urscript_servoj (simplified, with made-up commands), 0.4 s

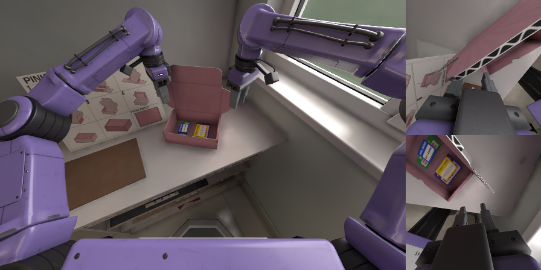R joints 136 26 59 85 -16 -107 36, 518 -121 194, 2 0 -100, 70 -71 1, 33. L joints 108 29 94 72 -28 -135 38, 570 155 180, -1 0 -100, -84 -54 1, 43. Torso joints 589. Base. Head 0 52. Camera 126 0 499, 62 0 -78, 0 -100 0
right: servoj([2.3808, 0.4555, 1.0339, 1.4832, -0.2812, -1.8602, 0.6355])
right: rq_move(165)
left: servoj([1.8819, 0.5069, 1.6359, 1.2530, -0.4814, -2.3634, 0.6646])
left: rq_move(139)
set_torso([0.589])
set_base([0.000, 0.000, 0.0000])
set_head([0.0002, 0.9012])

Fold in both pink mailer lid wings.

right: servoj([2.2510, 0.3814, 1.1702, 1.2150, -0.2358, -2.0532, 0.2127])
left: servoj([1.9073, 0.3999, 1.6917, 0.9453, -0.4080, -2.5411, 0.0810])
left: rq_move(155)
